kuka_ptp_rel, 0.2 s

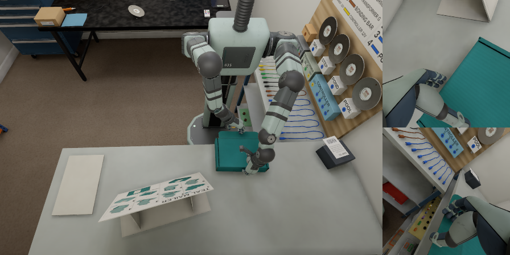R joints 119 -10 15 120 -27 14 -72, 343 22 925, 0 0 -100, 11 99 0, 44, tips 13 11 104, 18 68 106, 4 67 105, -11 67 101. L joints 105 -8 24 57 24 -49 -10, 543 50 949, -64 0 -76, -76 12 64, 81, tips 13 11 103, 18 -89 104, 3 -90 105, -11 -90 102. Torso joints 831. Base. Camera 886 -222 1874, -50 0 -86, 0 100 0

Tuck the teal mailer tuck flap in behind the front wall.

R: PTP_REL {A1 -2.47, A2 0.00, A3 -0.86, A4 -2.79, A5 -0.18, A6 -0.48, A7 -0.67}
R: GRIP(43.9)
L: PTP_REL {A1 -0.30, A2 -0.14, A3 -0.18, A4 -0.63, A5 -0.05, A6 -0.37, A7 -0.06}
